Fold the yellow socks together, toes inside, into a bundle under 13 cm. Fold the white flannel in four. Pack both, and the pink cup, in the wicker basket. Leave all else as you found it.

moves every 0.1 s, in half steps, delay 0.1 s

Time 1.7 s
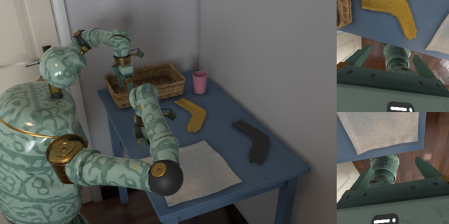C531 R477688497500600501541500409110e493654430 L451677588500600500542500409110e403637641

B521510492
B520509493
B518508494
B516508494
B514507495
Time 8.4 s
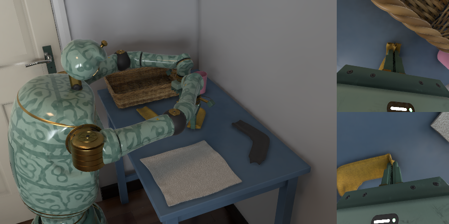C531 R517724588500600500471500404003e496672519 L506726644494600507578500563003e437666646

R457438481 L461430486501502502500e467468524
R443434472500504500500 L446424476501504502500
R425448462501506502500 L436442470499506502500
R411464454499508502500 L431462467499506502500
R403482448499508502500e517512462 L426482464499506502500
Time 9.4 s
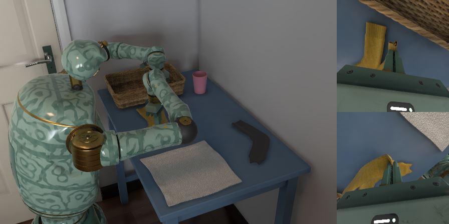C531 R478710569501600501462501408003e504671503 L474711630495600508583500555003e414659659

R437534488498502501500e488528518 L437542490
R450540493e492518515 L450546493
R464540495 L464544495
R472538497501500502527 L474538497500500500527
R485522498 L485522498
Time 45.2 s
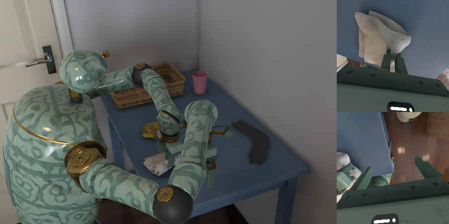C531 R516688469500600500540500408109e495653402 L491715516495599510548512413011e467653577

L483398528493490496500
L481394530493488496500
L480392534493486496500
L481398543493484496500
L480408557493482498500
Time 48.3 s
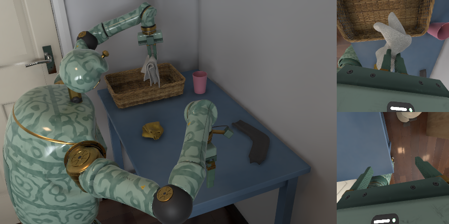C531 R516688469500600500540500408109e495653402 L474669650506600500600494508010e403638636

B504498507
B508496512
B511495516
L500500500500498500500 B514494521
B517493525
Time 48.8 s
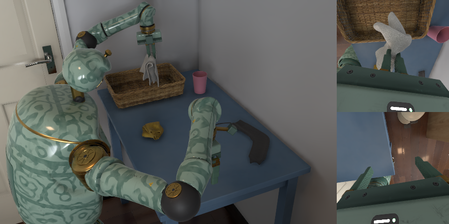C531 R521688473500600500543500410109e501653406 L472669652506600501599494511010e402638636

B520492528
B521491531
B522491532
B523491533
L500498500 B523491533
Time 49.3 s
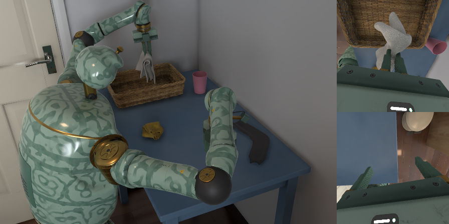C531 R535688489500600500553500415109e526653422 L466669662506600501597494523010e398638638

B522491532
B520491529
B518492526
B516493523
B513495520
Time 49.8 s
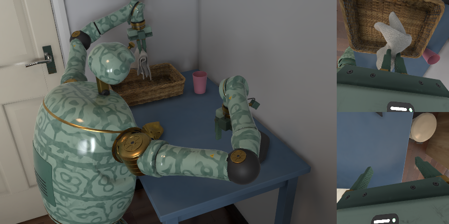C531 R545688505500600500561500421109e541653435 L460669670506600502594494533010e395638639

B510496515
B507497509
hold
hold
hold
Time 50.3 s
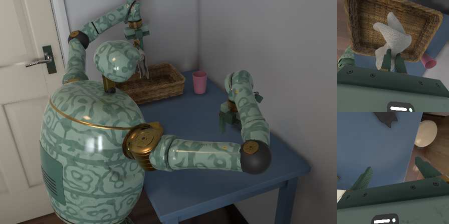C531 R550688512500600500565500424109e549653443 L457669673506600502593494537010e393638639

hold
hold
hold
hold
hold
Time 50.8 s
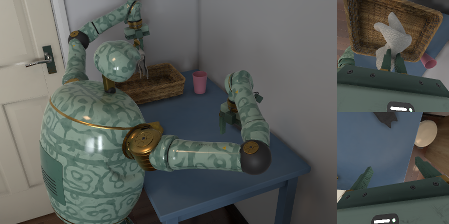C531 R550688512500600500565500424109e549653443 L457669673506600502593494537010e393638639

hold
hold
hold
hold
hold
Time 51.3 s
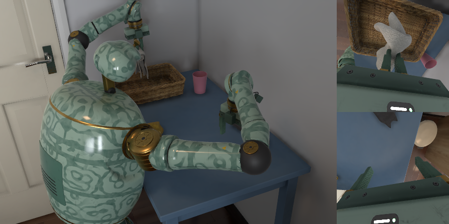C531 R550688512500600500565500424109e549653443 L457669673506600502593494537010e393638639

hold
hold
hold
hold
hold
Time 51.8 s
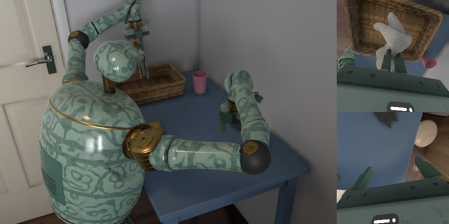C531 R550688512500600500565500424109e549653443 L457669673506600502593494537010e393638639

hold
hold
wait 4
L499524498
L499554496501500498500
L497576497501500496500
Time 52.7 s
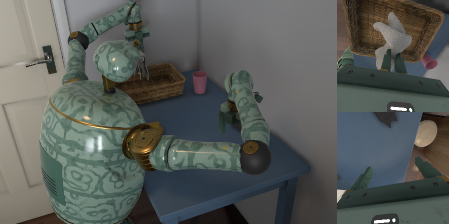C531 R550688512500600500565500424109e549653443 L457673673506600502593494537010e393639639

L497584497501500496500
L501588498501500496500
L508586500503500495500
L518574505502500493500
L529560509502500493500
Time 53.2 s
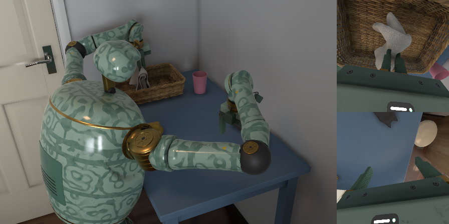C531 R550688512500600500565500424109e549653443 L458696673509600504593490536010e387651642

L537554513502500493500
L542550516502500493500
L544546517502500493500
L542542516504500493500
L540540516504500493500
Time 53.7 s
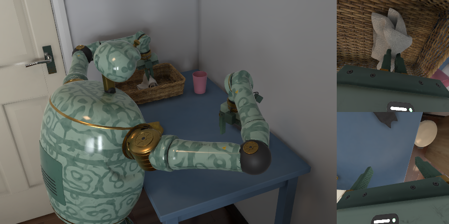C531 R550688512500600500565500424109e549653443 L468710676514599505592485535010e393657644

L537538515502498493500
L535534513502498493500
L532528512503500495530
L519514507
hold
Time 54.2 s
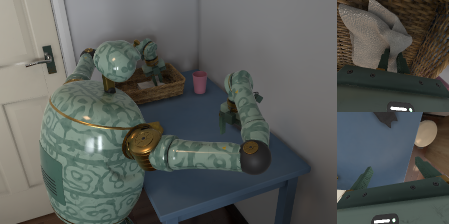C531 R550688512500600500565500424109e549653443 L477719680518598507592481535040e402662645

hold
hold
hold
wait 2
L504472501
L508446500500500500503
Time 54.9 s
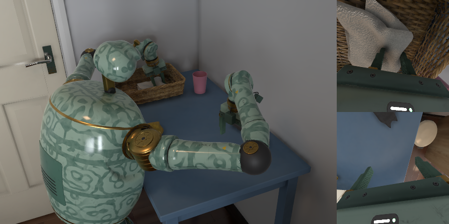C531 R550688512500600500565500424109e549653443 L477719680518598507591481535040e402661645

L508426485
L505422465501500502508
L499422434499500504500
L493426407497498505508
L491432391498498507500
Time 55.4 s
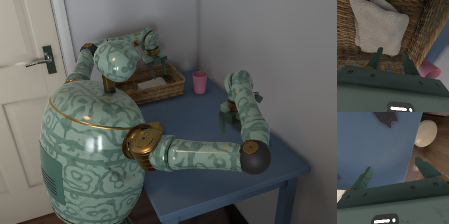C531 R550688512500600500565500424109e549653443 L479702673517598507592482535051e401654644

L489442383496498507510
L489456377496498507500
L486470373496498507510
L487482371496498507500
L489494368494498508510
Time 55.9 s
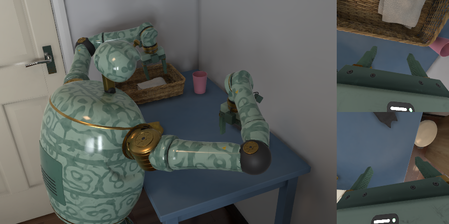C531 R550688512500600500565500424109e549653443 L476688642512599506592487538079e399647642

L489510370494498510500
L488522373496498509509
L488534375496498507500e551504498
L489546377495498505508e559508496
L489554383496496507500e571518495
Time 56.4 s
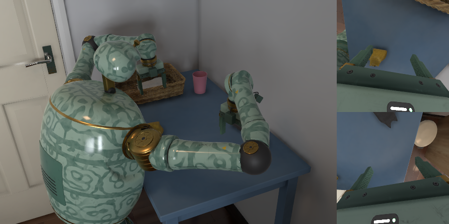C531 R550688512500600500565500424109e549653443 L474691609505600503591494540098e408646642

L489556391495498505504
L493548415495498505500
L494536439
L497520466496500501500
L498506486
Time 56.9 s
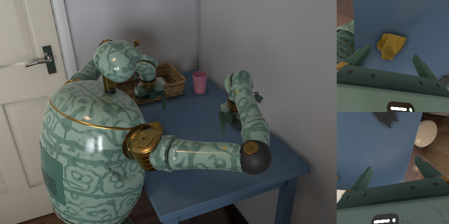C531 R550688512500600500565500424109e549653443 L472704584500600501590499543110e426651639

hold
hold
L498520499
L498544499
L498562499
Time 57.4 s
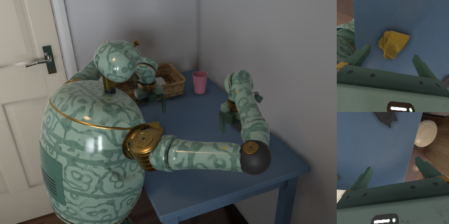C531 R550688512500600500565500424109e549653443 L472707582500600500591500542110e427654640

L498568499
L498564499
L498554501
L500542500
L500530500
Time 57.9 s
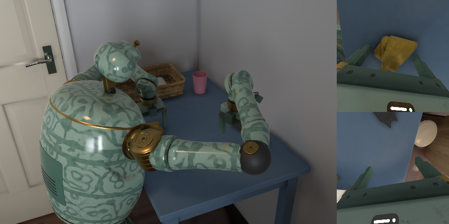C531 R550688512500600500565500424109e549653443 L471723582500600500591500542110e428662640

L499516498
hold
hold
L498500501500500500496
L498498501500500500480
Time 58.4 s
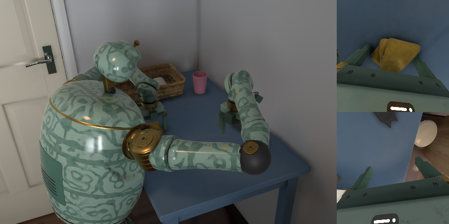C531 R550688512500600500565500424109e549653443 L471726582500600500591500542110e428664640

L497498503
L499498502500500500490
L499498502500500500490
L498498501500500500490
L496498501500500500490
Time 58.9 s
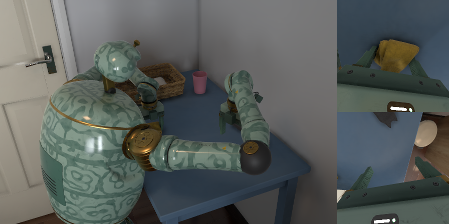C531 R550688512500600500565500424109e549653443 L471726583500600500591500542070e427664640

L497498503500500500490
L499496502500500500490
L499496502500500500490
L498498501500500500490
L500500500500500500490
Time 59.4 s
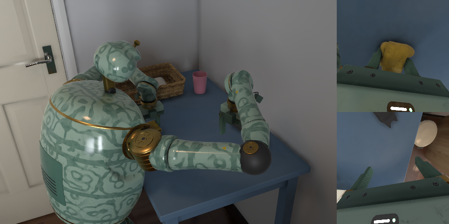C531 R550688512500600500565500424109e549653443 L470726584500600500591500542050e427664641

L499500498500500500490
L499498498500500500490
L498498501502500499490
L500500500502500499490
L500500500500500500490
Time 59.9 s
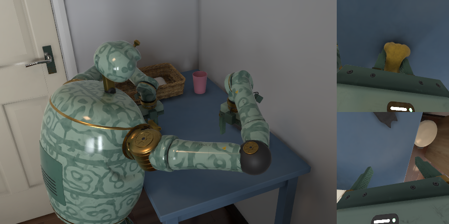C531 R550688512500600500565500424109e549653443 L470726584500600500591500542021e427664641

L500498500499500498490
L498480501499500498490
L498456501500500500492
L493436512500500500492
L484428531500500500493
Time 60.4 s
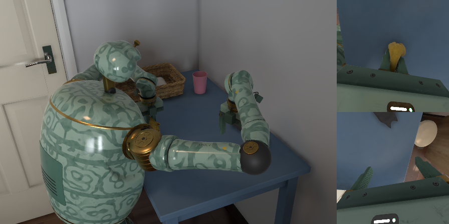C531 R550688512500600500565500424109e549653443 L470719584500600500591500542013e426661641

L476424554500502500493
L468422573501502502493
L465422584501502502500
L462426589
L461436594501502502500
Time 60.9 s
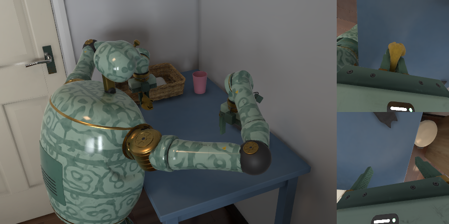C531 R550688512500600500565500424109e549653443 L463699602501600500591499541013e406650643

L459448600501502502500
L457464607500502500500
L455478610502502499500
L454488612502504501500
L454496612
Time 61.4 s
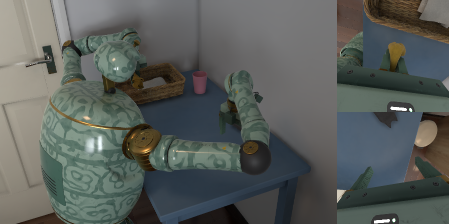C531 R550688512500600500565500424109e549653443 L452689629501600499592499539013e383649641

L455500614
L455502614502502501500
L455506614
L455508614502504501500
L454514612
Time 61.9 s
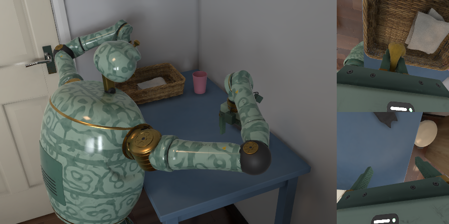C531 R550688512500600500565500424109e549653443 L440689659501600499593500537013e374653638

L456524605
L469550577502502501500
L484578542
L495594518
L498594507502500499500
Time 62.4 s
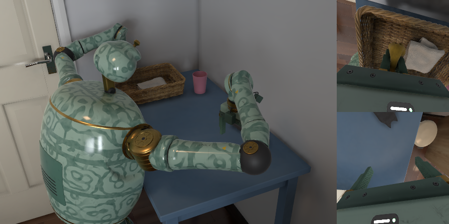C531 R550688512500600500565500424109e549653443 L433702678500600499593501536013e373656639

L498582501
L498568501e496510499
L500554500
L499544498500500500510
L498528499500500500507
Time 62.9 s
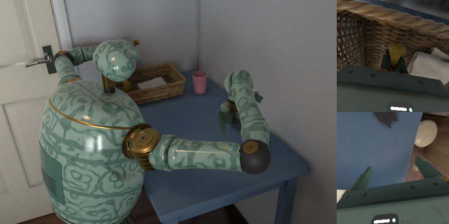C531 R550688512500600500565500424109e549652442 L433721678500600500593500536013e372661639

L500508500500502500507
hold
L499496498502500499520
hold
L498496501500500500517
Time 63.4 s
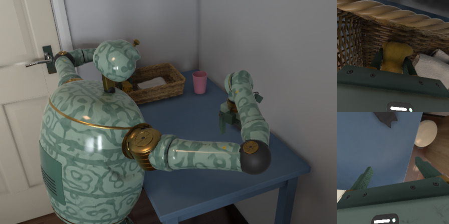C531 R550688512500600500565500424109e549652443 L433723678500600500593500536043e372662639

L498496501
L500496500
hold
hold
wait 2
L499472498
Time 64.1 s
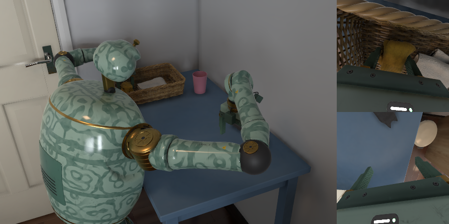C531 R550688512500600500565500424109e549652443 L433722678500600500593500536060e372662639

L499442498
L505418495
L518408489500502500509
L548410477500506500500
L577420464500508500514
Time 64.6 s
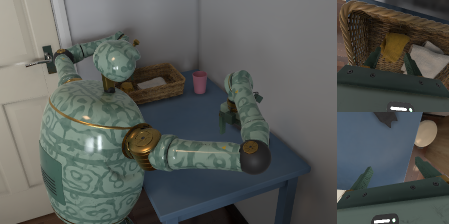C531 R550688512500600500565500424109e549652442 L434707677500600500594500535062e373658639

L590430459498510501500
L588436459498510501503
L572450466500508500500
L549464476500506500500e543468499
L525482487
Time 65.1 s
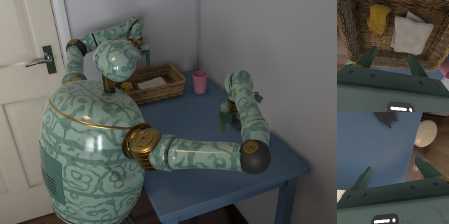C531 R550688512500600500565500424109e549652443 L456689668500600500596500528079e389648642

hold
L500500500
L498498501
L502498499502502499503
L521500501506508500500
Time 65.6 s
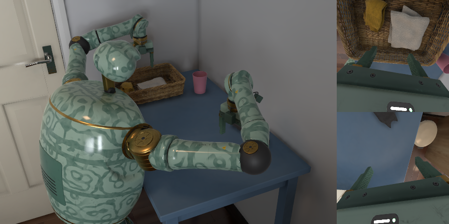C531 R550688512500600500565500424109e549652443 L459687667500600500597500526079e392645641

L546502502511518503504
L576504504519530503500
L597504505525538501505
L607502504529542500500
L611502505531544498504
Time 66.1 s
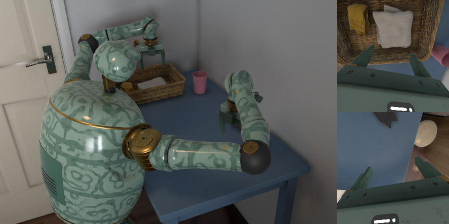C531 R550688512500600500565500424109e549653443 L474688668499599513600500506091e405643641

L614502506530546496500
L614502506529546492505
L614510506528546490500
L612516507528546488504
L605522506525542487500
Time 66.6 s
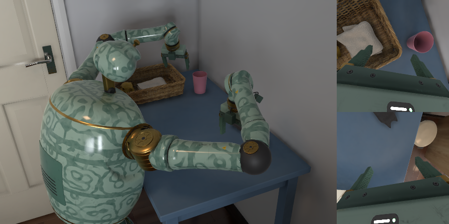C531 R550688512500600500565500424109e549652443 L507690669515592537592501461104e429645637

L597526505523538485500
L576524504519530486500
L552516502513522488500
L525506501506512492500
hold
